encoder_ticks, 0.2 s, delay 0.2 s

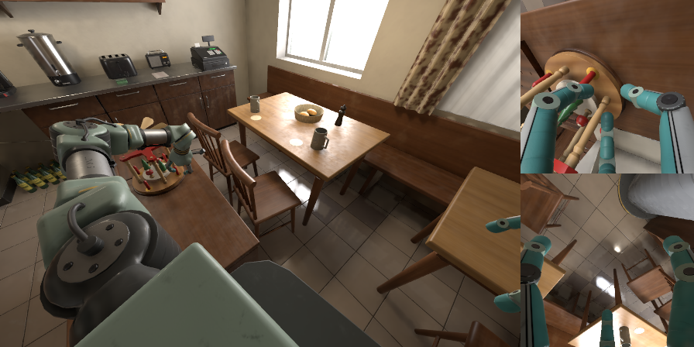R joints 105 45 -75 116 -120 137 114, 401 -205 391, 0 0 -100, 0 100 0, 142, tips 0 -82 147, 71 41 147, -71 41 147. L joints 93 88 -118 84 -139 83 -97, 313 739 113, -8 44 -90, 17 -88 -44, 40, tips 0 28 147, 24 -14 147, -25 -14 146. Torso joints 449. Base. Head 40 44. Camera 88 55 669, 55 46 -69, 64 -77 0
3245,2560,1192,3370,682,3607,3347,142,0,-82,147,71,41,147,-71,41,147,3108,3050,703,2998,468,2991,942,40,0,28,147,24,-14,147,-25,-14,146,449,0,0,2048,2502,2545

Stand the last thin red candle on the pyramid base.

3245,2559,1192,3369,682,3607,3347,142,0,-82,147,71,41,147,-71,41,147,3137,3085,767,3244,330,3231,994,40,0,28,147,25,-14,147,-25,-14,146,449,0,0,2048,2501,2545
